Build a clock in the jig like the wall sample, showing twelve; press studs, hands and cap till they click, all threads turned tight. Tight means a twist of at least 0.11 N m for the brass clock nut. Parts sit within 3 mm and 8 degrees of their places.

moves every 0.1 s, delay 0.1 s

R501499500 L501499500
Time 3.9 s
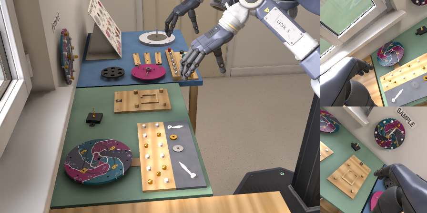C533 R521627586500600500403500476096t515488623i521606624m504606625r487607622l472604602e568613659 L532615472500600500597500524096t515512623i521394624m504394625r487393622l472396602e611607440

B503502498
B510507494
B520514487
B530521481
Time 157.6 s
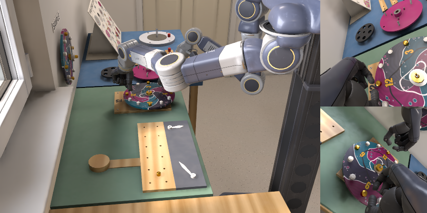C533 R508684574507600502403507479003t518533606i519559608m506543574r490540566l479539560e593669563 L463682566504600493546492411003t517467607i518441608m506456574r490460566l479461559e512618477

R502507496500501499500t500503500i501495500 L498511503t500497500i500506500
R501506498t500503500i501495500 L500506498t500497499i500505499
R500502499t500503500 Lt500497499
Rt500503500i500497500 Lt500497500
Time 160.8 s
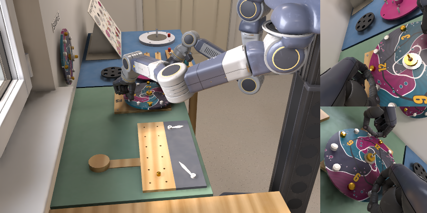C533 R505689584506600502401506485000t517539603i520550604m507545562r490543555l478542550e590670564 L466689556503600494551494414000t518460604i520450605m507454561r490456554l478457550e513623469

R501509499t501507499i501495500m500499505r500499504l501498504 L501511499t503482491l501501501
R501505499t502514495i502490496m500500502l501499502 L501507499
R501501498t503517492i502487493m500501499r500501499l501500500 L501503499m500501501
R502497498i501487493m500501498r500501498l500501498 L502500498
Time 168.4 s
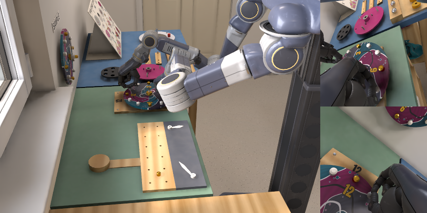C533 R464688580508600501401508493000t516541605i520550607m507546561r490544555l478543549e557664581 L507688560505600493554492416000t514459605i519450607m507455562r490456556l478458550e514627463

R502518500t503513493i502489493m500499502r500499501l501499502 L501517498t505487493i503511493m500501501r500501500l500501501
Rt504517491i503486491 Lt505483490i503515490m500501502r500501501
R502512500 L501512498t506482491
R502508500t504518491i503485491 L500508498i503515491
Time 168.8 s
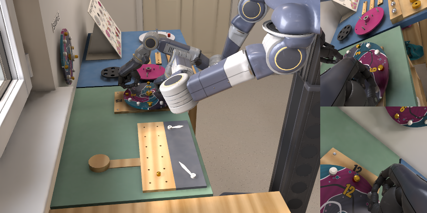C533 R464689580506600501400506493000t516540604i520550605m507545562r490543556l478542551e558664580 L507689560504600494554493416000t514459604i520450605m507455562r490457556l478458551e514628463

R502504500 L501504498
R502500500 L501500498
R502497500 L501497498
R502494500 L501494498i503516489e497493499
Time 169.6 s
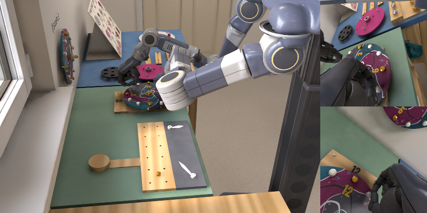C533 R464686580508600501401508493000t516541606i519550607m507545562r490543556l478542551e556664581 L507686560505600493554491416000t514458606i520450608m507455563r490457556l478458551e513626463

R501500499 Lt505487492r500501501l501500502
hold
L501499499
Rt504512492i503489492m500501498r500501498l500501498 Lt504491494i502508494m500500497r500499498l500499498
Rt503507495i502493495m500501497 Lt504495496i501504496
Rt502502498i501498498r500501498 Lt503498498i501501498r500499498
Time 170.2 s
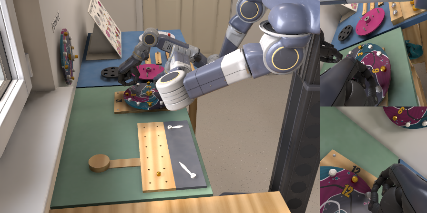C533 R464686580508600501401508493000t516541606i519550607m507545562r490543555l478542550e556664581 L507686560505600493554491416000t514458606i519450608m507455564r490458557l478458552e513626463

Rt502499499i501501500m500500501r500501500l500500501 Lt503500499i501499499m500499500
R501500499t501500499m499499504r500499503l501498503 L501501499m500500503r500501502l501501502
R501504499m499499506r500498504l501498504 L501505499m500501504r500501503l501502503
R501508499500500499500m500499505r500498504l501498504 L500508498500501500500m500501504r500501504
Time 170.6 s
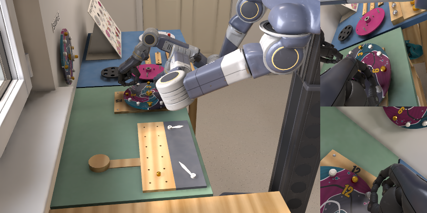C533 R464686580508600501401508493000t517539605i520551607m507545561r490544555l478542550e556664581 L507686560505600493554491416000t516459605i520448607m507455563r490457556l478458551e513626463

R501507499m500499504r500499503 L500507498i500501500m500501503l500501502
R501503499t501504498i500496498m500499503r500499502l501499502 L501504499
R501501498t502511494i501490493m500500501 L502501501l500500501
R501501497t502506497i501494497m500500497r500501497l500501498 L503500502m500500501r500500501
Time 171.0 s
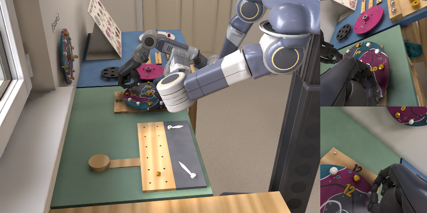C533 R464688580509600501401509493000t517540605i520551607m506544568r490541560l479540554e557664580 L507688560505600493553491416000t516460605i520449607m507456567r490458560l478460554e514627463

R500501496t501501500i500499500m500500497r500501497l500501498 L503500503
Ri499500500m500500497l500501498 L502500502
R500501497t500501500m500500501r500500501l501500500 L501500501t502492496i500507496
R500500499t501504498i500496498m500500502r500499502l501500502 Lt503485491i502513491m500500499r500500499
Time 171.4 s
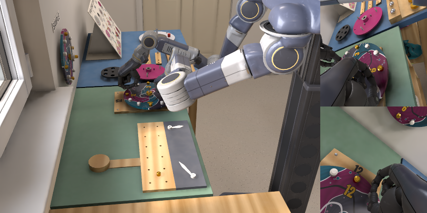C533 R464688579509600501401509493000t517540605i520551607m506544564r490542557l478541552e557664580 L507689561505600493553491416000t516460605i520449607m507456568r490458560l478460555e514627464

R501499499t502511494i502490494 L501498499t504482489i503516489m500499498r499500498l500499498
R501497500t503517489i503485489m500501500r499500500l500500501 L500496499m500500497r499499497
R501493500m500501498r500501498l500500498 L500493499m500500497l500499498
R501491499t504517489 L501492499m500500497r500499498l500500498
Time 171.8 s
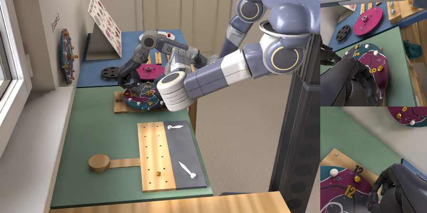C533 R464688579509600501401509493000t516540605i519550606m506544566r490542559l479541554e556664581 L507688561505600493553491416000t516459606i519449607m507456565r490458558l478459553e514627464

R501494499i504485489m500500498r500501498l500501498 Lt505482488i504516488m500499498r500499498
Rt504518489 L501498499l500500499
Rm500500499r499501499
Ri504484489 Lt504485490i503514490m500499498r500499498l500499499
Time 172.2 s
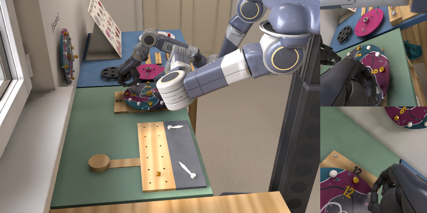C533 R464686579509600501401509493000t516541606i519550607m506545564r490543557l478542551e556664581 L507686561505600493553491416000t516459606i519449607m507455563r490457556l478459551e513626464

R501500499t503515490i503487490m500501498r500501498l500501498 L501500499t503489493i502509493m500499497l500499498
R501503500500499501500t502510494i502491494m500501497r500501498 L500504497t503494496i502505496r500499498
R502506501t502505497i502495497r500501498 L500507496t502500499i501500499m500499498r500499498l500499498
R502505501t501500499i500500499m500501498r500501498l500501499 L500506497m500501502r500501501l501501501
R501503500m500499502r500499501l501499501 L500503499i498499500m500502505r500502503l501502503
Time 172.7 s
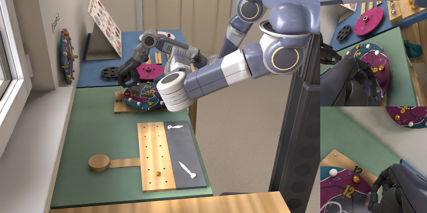C533 R464688580508600501401508492000t517541606i522550607m506546561r490544554l478543550e557664580 L507688560505600493553491416000t517459605i522449607m507454560r490456554l477457549e514627463

R500501499t501500499m500499504r500498503l501498503 L501501500m500502506r500502505l501502504
R500501498t501504498i500496498m500498506r500498505l501498504 L502500502m500501505r500501504l501501504
R500500497t502511494i502490494 L502500502t501495498i500504498m500500503r500501503
R500500497t503517489i504485489m500500501r500500501 L502500502t502488493i502511493
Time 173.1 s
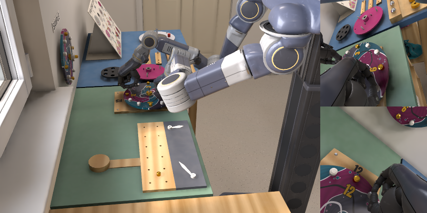C533 R464688579508600501401508492000t517540605i519551606m506544565r490542558l478541553e557664580 L507689561505600493553491416000t517460605i520448607m507456566r490458559l478460553e514628464

Rm500501499r500501498l500500499 Lt503483489i503516489m500500499r500500499l500500499
Rm500501498 Lt503484490i503514491m500500497r500499498l500499498
R501498499t504517490i504485490m500500498r500501498l500501498 L501498499t504483489i504516489r500499497
R501496499t504518490m500500498 L501496499t504482489m500499498l500499498
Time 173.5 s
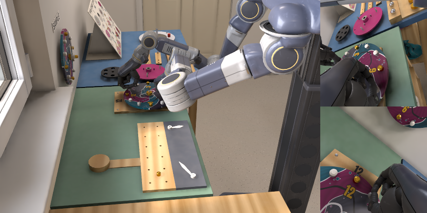C533 R464688579508600501401508492000t517540605i519550606m506545564r490543557l478541552e557664580 L507688561505600493553491416000t516459605i519449607m507456565r490458558l478459553e514628464

R501493499t504518489i504484489 L501493499m500499498r500499498
R501492499 L501492499
Rr500500499 Li504516488
Rt503513492i503488492m500501498r500501498l500501498 Lt503487492i503512492m500499497r499499498l500499498
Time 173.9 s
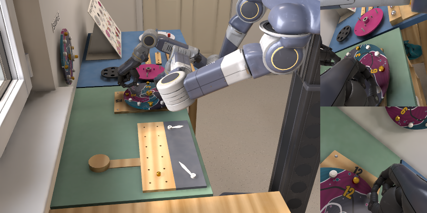C533 R464686579509600501401509492000t517541606i519550607m507545563r490543556l478542551e556664581 L507686561505600493553491416000t516458606i519449607m507455563r490457556l478458551e514627464

Rt502508495i502493495m500501497 Lt503492495i502508495
Rt501503498i501497498r499501498 Lt502497498i501503498r500499498
Rt501500499i501500499m499500500r499500500 L501498499t502500499i501500499m500500501r500499500
Rt501500499m500499504r500499502l501499502 L501492499t501500499m500501504r500501502l501501502e497493501
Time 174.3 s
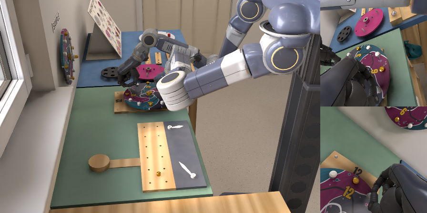C533 R464686579509600501401509492000t517540606i519551607m507546560r490544554l478543549e556664581 L507686561505600493553491416000t516459606i519449607m507454560r490456554l478457549e514627464

R501497499t501500499m500499505r500498504l501498504 L500485497r500501503l501502503
R501492499m500499505r500498504l501498504 L499480489500499501500t500503500i499496501m500501505r500502504l501501503
R502487497501498500500l501499503 L497477477500497501500t500510502i498489501m500502507r500502507l501502505
R509488487500488501500t500497500i499504500m500499504r500500502l501499502 L494478463501496500500t500514501i498485501m499501508r500501504l501502506e498493465
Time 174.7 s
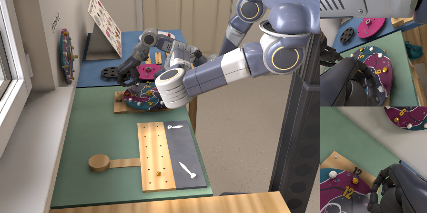C533 R464684579508600501401508491000t517539606i520551607m506544566r490542558l478541553e555663581 L507679558504600493554492416000t517461606i520446608m507455566r490458558l478459552e512623459

R516493476500478501500t500491502i499511501m500500506r500500502l501498503 L492482453501495500500m499501507l500501503e502494454
R521497469500471501500t500488501i499515501m500500506r500499506l501498504 L491486447500494500500t500505499r500500502l500500502e507496450
R523498465500467501500i498512501m500500505r500499506 L491488447500494500500m500500502l500500502e511497449
R524499464499466501500i498506500l500500502 L491490447500494500500i499500500r500500502e515496450
